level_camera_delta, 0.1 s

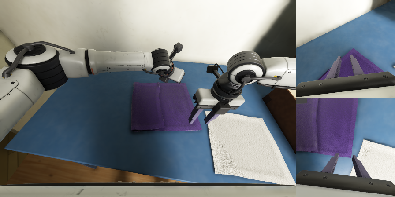R 209 421 219, -5 100 0, 100 5 0, 55. L 135 404 455, 38 76 53, 81 0 -58, 36. Base. Head 0 52. Camera 479, 0 78 62, 100 0 0

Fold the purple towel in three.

R500501500 L507501502 B500500500
